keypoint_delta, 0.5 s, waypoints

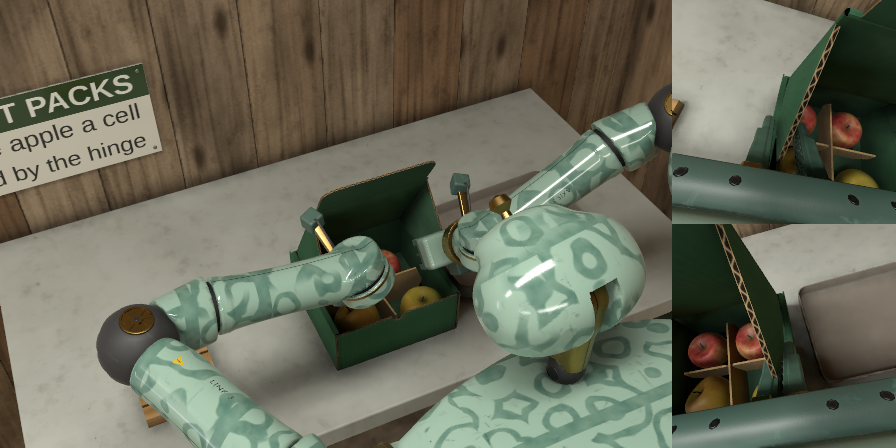R 113 945 945, -28 69 67, 92 -1 39, 2. L -61 933 879, -28 70 66, 92 0 40, 23. Base. Camera 1070, -3 69 73, 100 4 0

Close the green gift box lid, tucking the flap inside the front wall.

R500499501506504499497504495 L500489485514503501501503501 B500500500
